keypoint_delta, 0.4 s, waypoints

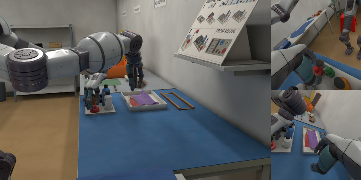R -9 281 1203, 0 100 1, 31 0 95, 44, tips 21 26 153, 30 90 154, 5 90 154. L -234 401 1283, 1 100 0, 37 0 93, 61, tips 22 -17 153, 30 -98 155, 6 -99 154. Base. Camera 455, 0 25 97, 100 2 0

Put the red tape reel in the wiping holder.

R500500500499500496501500504t500500500i500500500 L500375501500499500500499500t500500500i500500500m500500500 B500500500
